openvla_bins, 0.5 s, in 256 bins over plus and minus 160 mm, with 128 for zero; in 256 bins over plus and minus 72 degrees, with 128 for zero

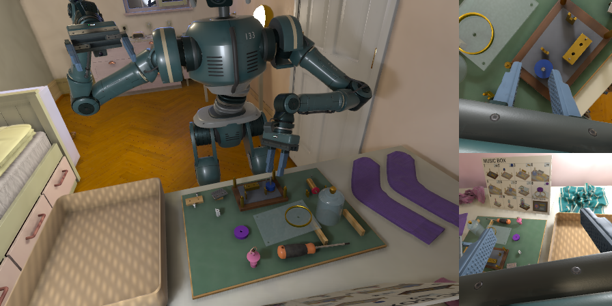R -288 -218 597, 49 76 -43, -85 32 -41, 110. L 142 55 799, -15 98 15, -62 -21 76, 36. Base. Camera 590, -7 -84 -55

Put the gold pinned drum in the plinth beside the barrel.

128 128 128 128 128 128 255 159 113 121 132 192 135 70 128 128 128
